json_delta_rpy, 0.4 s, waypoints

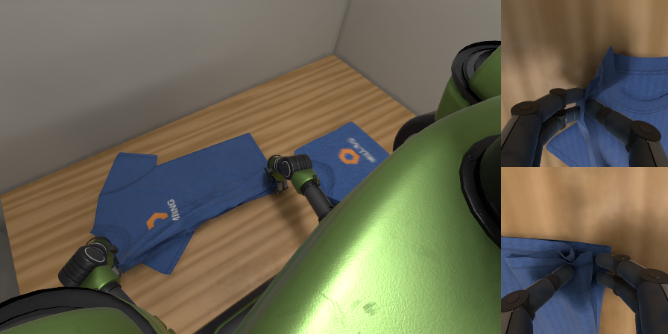R 458 -291 840, 6 0 -100, -100 4 -6, 25, tips 0 -22 145, 12 21 147, -12 21 146. L 473 302 882, 0 0 -100, 98 -21 0, 0, tips 0 7 142, 12 -9 145, -12 -8 144. Base. Camera 59 123 1769, 45 -34 -82, -57 -82 3

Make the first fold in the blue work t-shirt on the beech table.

{"right": {"position": {"x": -0.2, "y": 0.1, "z": -1.6}, "rotation": {"roll": 0.1, "pitch": 0.2, "yaw": 0.0}, "grip": 0.00, "thumb": {"thumb_x": 0.0, "thumb_y": 19.4, "thumb_z": -7.6}, "index": {"index_x": 0.0, "index_y": -15.5, "index_z": -5.2}, "middle": {"middle_x": 0.0, "middle_y": -15.2, "middle_z": -4.6}}, "left": {"position": {"x": 0.0, "y": -0.2, "z": 0.2}, "thumb": {"thumb_x": 0.0, "thumb_y": -22.0, "thumb_z": -13.0}, "index": {"index_x": 0.0, "index_y": 19.7, "index_z": -9.4}, "middle": {"middle_x": 0.0, "middle_y": 15.9, "middle_z": -7.9}}, "base": {"forward": 0.1, "left": 0.0, "turn_left": 0.0}}
